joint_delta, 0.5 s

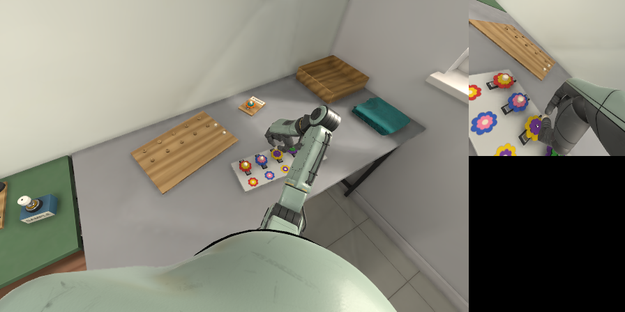R joints 3 31 88 37 -103 -59, 662 91 58, 1 1 -100, 35 94 1, 1, tips 22 40 129, 24 67 131, 8 54 76, -14 51 67. Torso joints 570. Base. Head 24 54. Camera 97 29 741, 54 24 -81, 41 -91 0

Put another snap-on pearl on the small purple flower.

R515500489500493478499t501507497i501493497m500500500r500499501
